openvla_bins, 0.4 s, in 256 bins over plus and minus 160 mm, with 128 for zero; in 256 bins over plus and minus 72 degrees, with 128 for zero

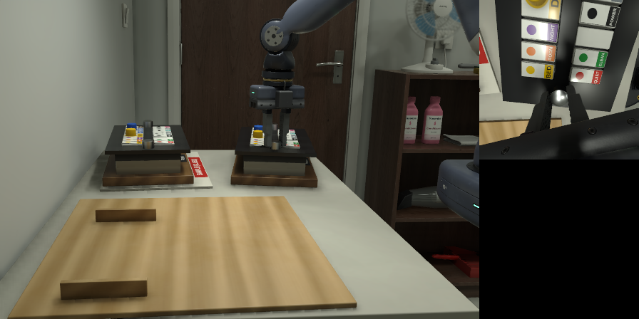R 78 -41 1085, -3 97 23, 93 -6 35, 25. Base. Camera 308, 2 -97 -23

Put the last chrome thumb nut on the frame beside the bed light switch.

128 128 128 126 216 149 32 128 128 128
